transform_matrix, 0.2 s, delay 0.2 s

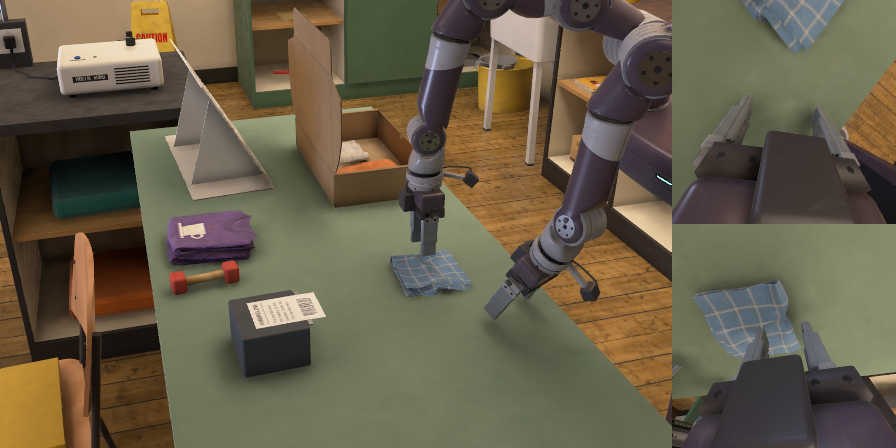R 443 -227 44, -1 1 -100, 0 -100 -1, 49. L 350 -24 24, 25 -42 -87, -87 -49 -1, 85. Base. Camera 926 1085 815, -20 -86 -47, -97 23 -1
right matrix: 1.000 -0.002 -0.009 0.443 -0.002 -1.000 0.014 -0.227 -0.009 -0.014 -1.000 0.044; gripper: 0.049
left matrix: 0.421 -0.871 0.251 0.350 -0.761 -0.490 -0.425 -0.024 0.493 -0.012 -0.870 0.024; gripper: 0.085
base: 0.000 0.000 0.000

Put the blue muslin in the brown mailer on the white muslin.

right matrix: 1.000 -0.002 -0.006 0.444 -0.002 -1.000 0.023 -0.227 -0.006 -0.023 -1.000 0.023
left matrix: 0.421 -0.871 0.251 0.350 -0.761 -0.490 -0.425 -0.024 0.494 -0.012 -0.870 0.024
